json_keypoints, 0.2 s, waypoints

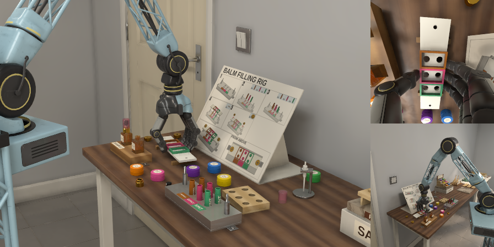R 622 -109 838, 2 -1 -100, 86 -50 2, 52, tips 0 -39 176, 30 37 178, 0 37 178, -30 37 178. Base. Camera -731 -1222 1452, 75 59 -30, 62 -79 0
{"arm": {"points": [620.0, -107.4, 957.8, 591.0, -90.5, 837.1, 653.5, -127.0, 838.7], "thumb": [0.0, -39.0, 175.6], "index": [30.3, 37.0, 178.1], "middle": [0.0, 36.8, 178.0], "ring": [-30.3, 36.6, 177.9]}, "base": [0.0, 0.0, 0.000]}

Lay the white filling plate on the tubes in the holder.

{"arm": {"points": [610.5, -120.3, 975.1, 588.0, -106.0, 854.6, 637.3, -135.3, 855.6], "thumb": [0.0, -21.3, 171.5], "index": [30.3, 26.0, 175.9], "middle": [0.0, 25.8, 175.8], "ring": [-30.3, 26.7, 175.9]}}
